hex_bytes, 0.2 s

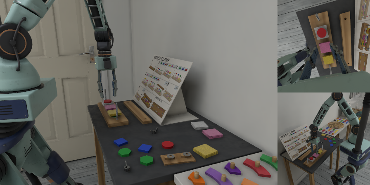R -162 278 1032, 1 100 0, 93 -1 36, 51. Base. Camera 386, -1 26 96, 100 3 0

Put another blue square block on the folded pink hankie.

5A77BB7808047FE79CA11800800800
